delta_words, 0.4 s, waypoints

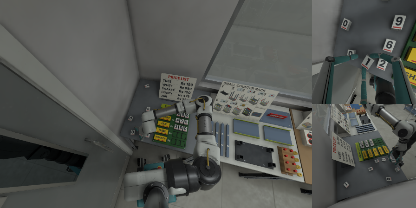R -129 1105 304, -29 94 16, 83 33 -45, 45, tips 0 -29 200, 26 14 199, -26 14 200. Base. Camera 1154, 0 89 46, 100 0 0

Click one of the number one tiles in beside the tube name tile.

R right 102 up 18 near 1 ccw 5 close 1t500501500i498502500m501501500 B500500500
